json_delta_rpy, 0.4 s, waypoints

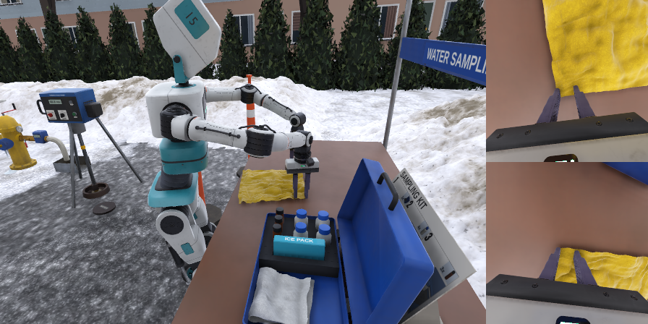R 523 -174 18, 0 1 -100, -100 7 0, 34. L 570 81 18, 0 0 -100, -99 14 0, 34. Base. Camera 219 -1205 667, 6 91 -42, 100 -8 -5

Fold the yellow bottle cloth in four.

{"right": {"position": {"x": 0.0, "y": 0.0, "z": -3.5}}, "left": {"position": {"x": -0.2, "y": 0.0, "z": -4.0}}}
